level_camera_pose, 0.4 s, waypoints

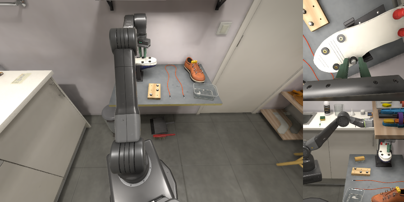R -66 438 842, 0 100 -1, -93 0 38, 25. Camera 608, 0 75 66, 100 0 0
R483609461500600499407500538025

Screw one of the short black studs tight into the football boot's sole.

R484609461500600500408500538000
